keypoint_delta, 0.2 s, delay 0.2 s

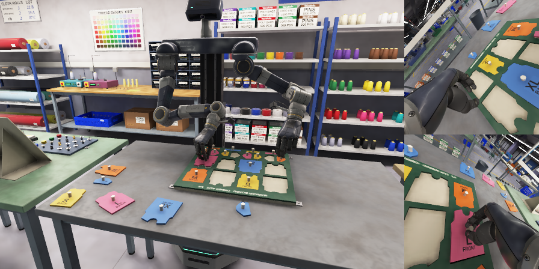R 11 473 1036, 2 100 -7, -69 -4 -72, 4, tips 15 36 124, 24 53 126, 6 56 125, -10 42 58, -22 41 53. L 322 396 904, 0 100 0, 57 0 82, 22, tips 15 -28 125, 24 -65 125, 6 -66 126, -10 -40 66, -22 -39 59. Base. Camera 513, 0 33 94, 100 1 0

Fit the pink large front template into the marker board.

R499502503495500500501501507t501507499i499496499m500496498r500500500l500500500 L500500500498500496503500504t500500500i500500500m500500500r500500500l500500500 B500500500
